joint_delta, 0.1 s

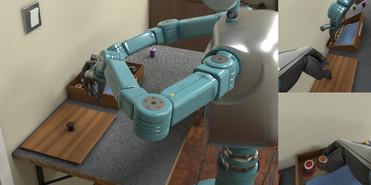R joints 87 -1 -86 65 26 -79 128, 685 36 54, 38 35 -86, 70 -71 2, 21, tips 16 28 124, 21 64 125, 4 64 125. L joints 101 74 -83 124 74 -56 23, 513 264 153, 10 0 -99, -85 51 -9, 18, tips 15 -31 124, 21 -64 125, 4 -64 125. Torso joints 201. Base. Camera -25 1221 845, 31 -79 -53, -93 -37 1

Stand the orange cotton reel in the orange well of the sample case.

R500500500500500500500485t500509498i500495499m500496498 L500500500500500500500501t500501500i500500500 B500500500
